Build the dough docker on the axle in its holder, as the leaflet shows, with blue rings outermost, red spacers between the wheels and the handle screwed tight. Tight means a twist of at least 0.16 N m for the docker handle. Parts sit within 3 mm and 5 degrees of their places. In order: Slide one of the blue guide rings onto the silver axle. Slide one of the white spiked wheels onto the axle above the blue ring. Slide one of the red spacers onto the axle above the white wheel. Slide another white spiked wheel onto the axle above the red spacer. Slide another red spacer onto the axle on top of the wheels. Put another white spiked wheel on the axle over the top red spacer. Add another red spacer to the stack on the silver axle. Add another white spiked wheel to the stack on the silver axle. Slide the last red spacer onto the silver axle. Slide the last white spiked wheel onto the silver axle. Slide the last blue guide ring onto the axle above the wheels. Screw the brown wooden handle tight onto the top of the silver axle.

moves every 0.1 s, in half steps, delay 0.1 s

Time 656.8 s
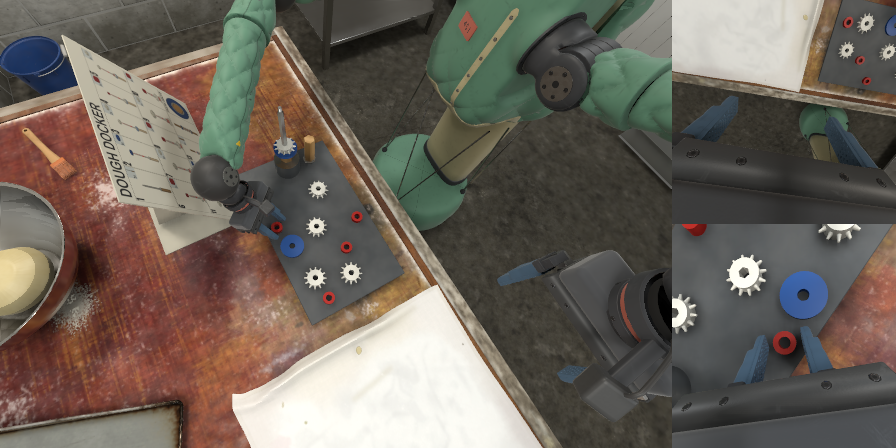C569 R479678314548587487473500404041e474613446 L569592254500600500457500590110e692556280

hold
hold
hold
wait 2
R499496504498500500504
R499494504
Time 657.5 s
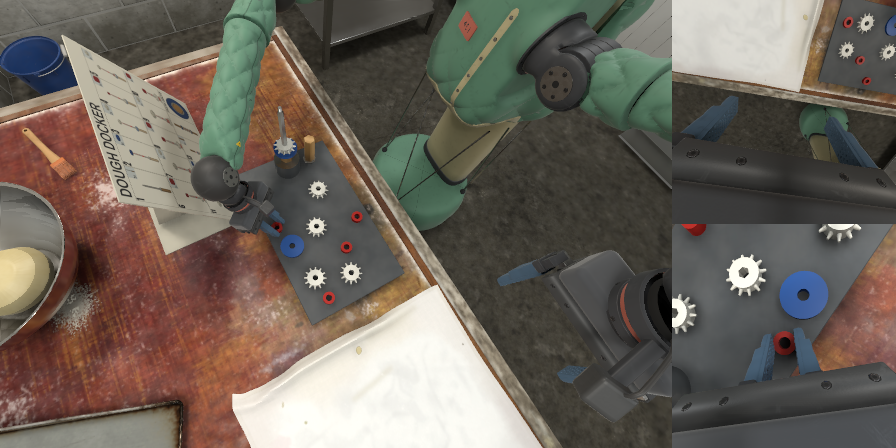C569 R479678314548587487473500404025e475613446 L569592254500600500457500590110e692556280

R500476508500500500500
R503452515
R504426530
R505410542
R503404550e491456533
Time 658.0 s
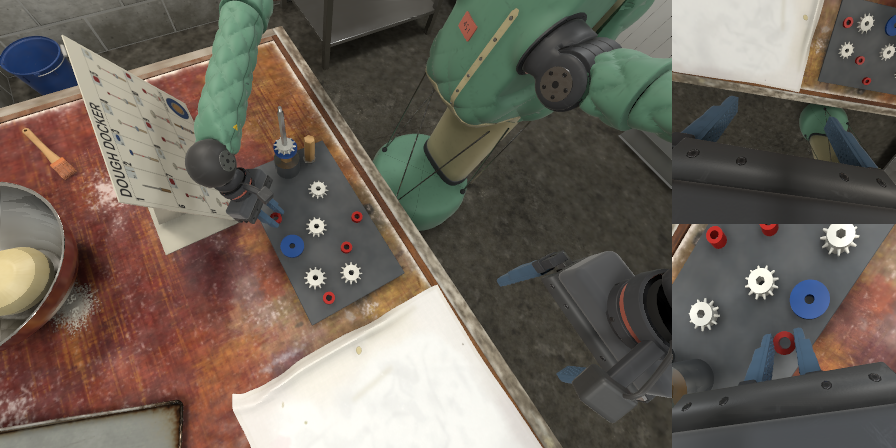C569 R479668318548587486473500404025e473609450 L569592253500600500457500590110e692556280

R503406552e493456533
R503406552500506498500e493454541
R503408550500514498500
R503402552500520500500
R503406552500524500500
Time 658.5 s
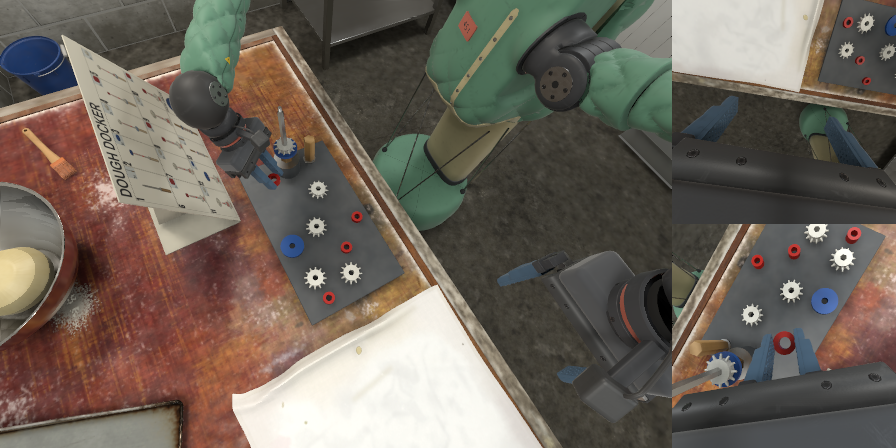C569 R479643331547587483466500406025e469594465 L569592254500600500457500590110e692556280

R504410554500528498500
R505414561500528498500e498456565
R507422567500524500500e501454570
R509436570500518500500e501466568
R511456568500512500500e500480562
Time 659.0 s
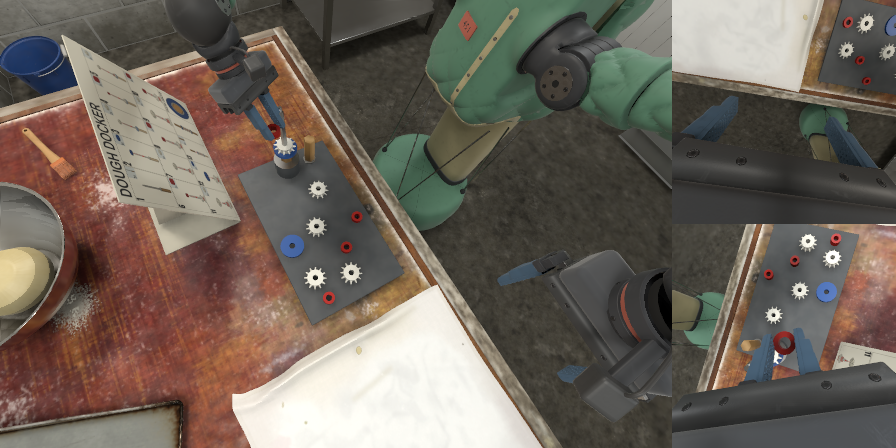C569 R481622346542587472445500416025e468580486 L569592254500600500457500590110e692556280

R511474562500506498500
R508488545
R505496532
R505498515500500500500
R503498507
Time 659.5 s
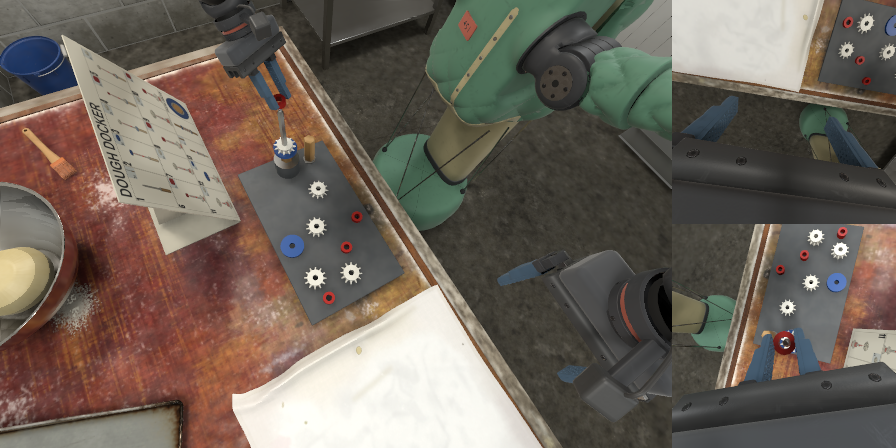C569 R483617358541586471442500419025e468577500 L569592254500600500457500590110e692556280

hold
hold
R501504504
R501510504
R501518504
R502524502
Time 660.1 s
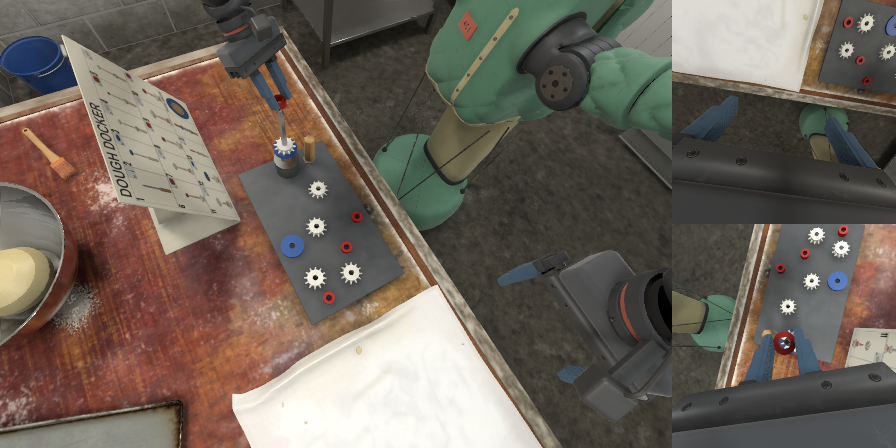C569 R483619358541586471442500419025e468577501 L569592254500600500457500590110e692556280

R502534502
R502542502e494520488
R501556504
R501570504
R501586504
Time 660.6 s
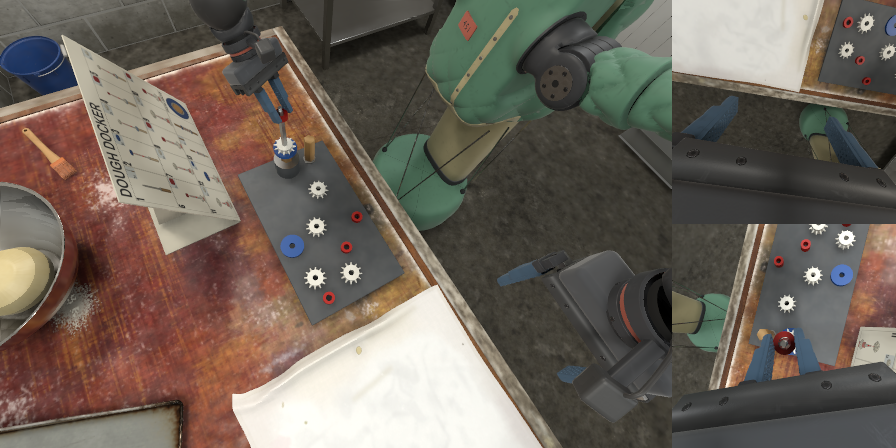C569 R483630358541586471442500419025e467582501 L569592254500600500457500590110e692556280

R502590502e489546483
R502570502
R502542502
R502522502
R502510502
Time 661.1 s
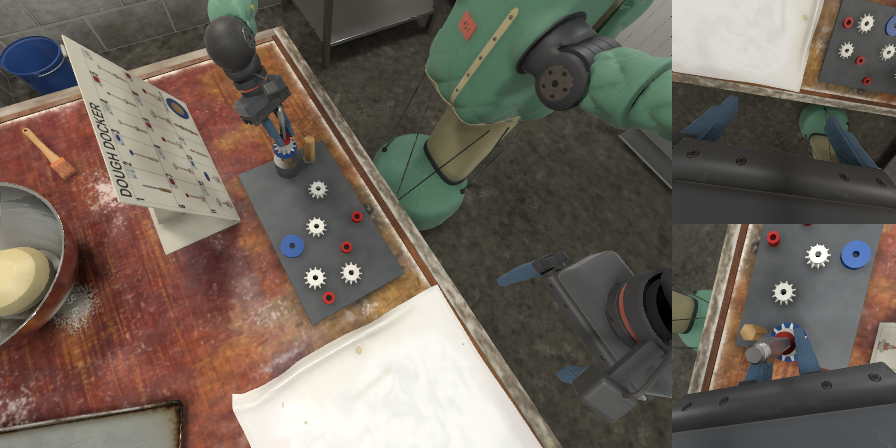C569 R483649358541586471442500419025e465591501 L569592254500600500457500590110e692556280

R502502502
hold
hold
R502498502500500500519
hold
hold
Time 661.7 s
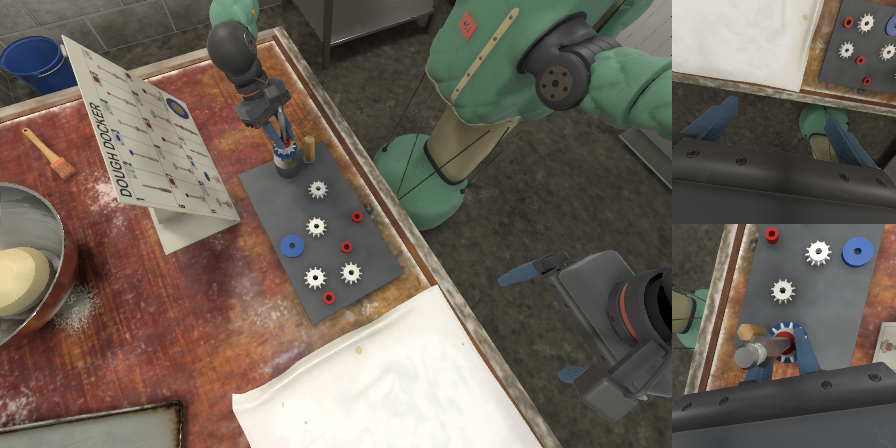C569 R483651358541586471442500419028e465592501 L569592254500600500457500590110e692556280

hold
R488492508
R468482513
R446478502
R433478477
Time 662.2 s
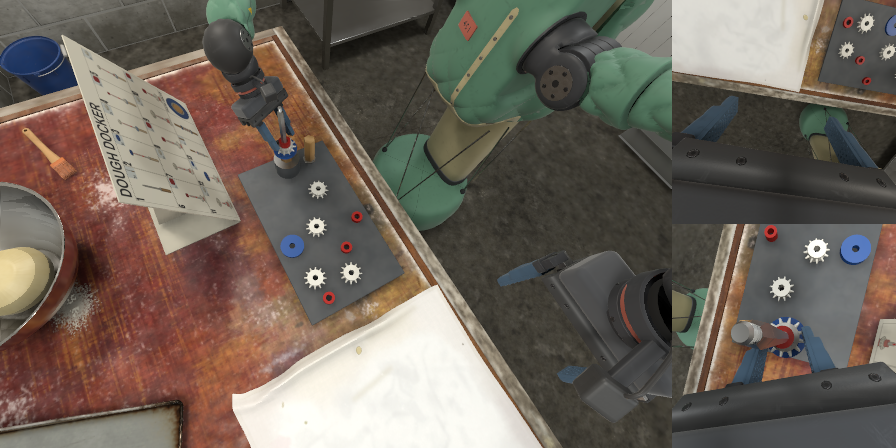C569 R480650359541586471442500419044e465592502 L569592254500600500457500590110e692556280

R447488443e502508420
R474498414e507506397
R501506398500504502500
R514510394500510502500
R521510398500518502524
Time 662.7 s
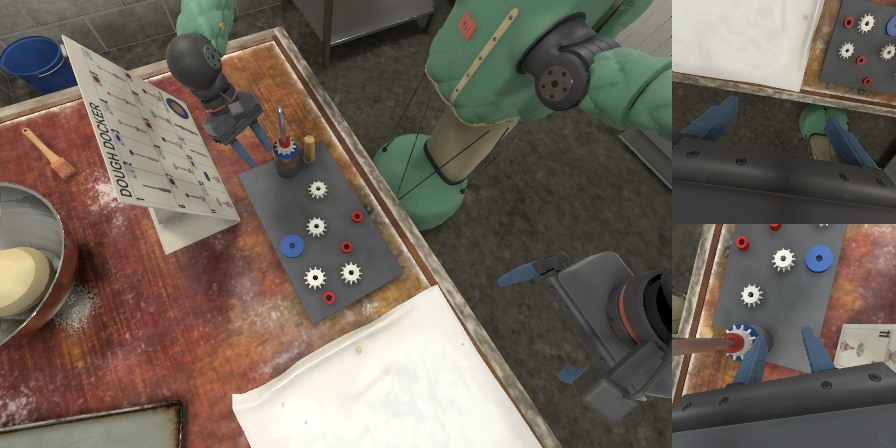C569 R470648342541586471441501419044e466593484 L569592253500600500457500590110e692556280

R529512400500524502500e521504398
R538516404498526502500e523500407
R552516407498528502500
R564518414498528500500
R576518425500528500500
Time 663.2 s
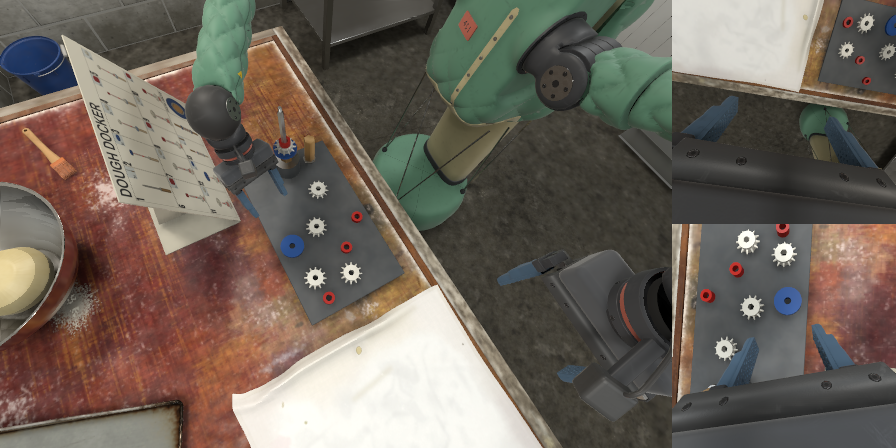C569 R478653316534587463426500432068e471592462 L569592254500600500457500590110e692556280

R584520437500528502500
R590518446498528502500e533472436
R593520453498528502500
R595518454498528500500
R592522455500526500500
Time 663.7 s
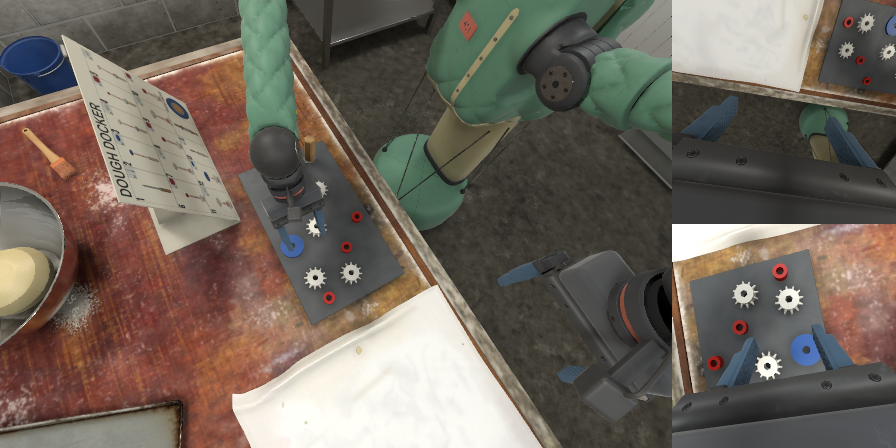C569 R499659299523587456412500453068e478584447 L569592254500600500457500590110e692556280

R587524458500524500500
R580522463500522500500
R566522470500518500500
R545522481498512502500e538492449
R525522491e522506464
